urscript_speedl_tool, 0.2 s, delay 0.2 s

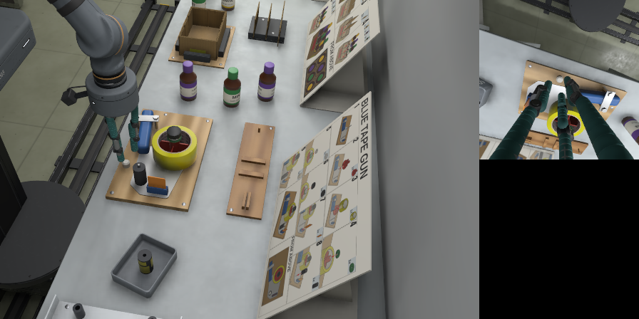R -215 827 764, 2 100 -2, -78 3 62, 32. Camera 899, 4 74 67, 100 -6 0

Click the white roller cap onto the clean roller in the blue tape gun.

speedl(in_tool([-0.003, 0.001, 0.004, -0.05, 0.02, -0.01]), a=5)
rq_move(191)
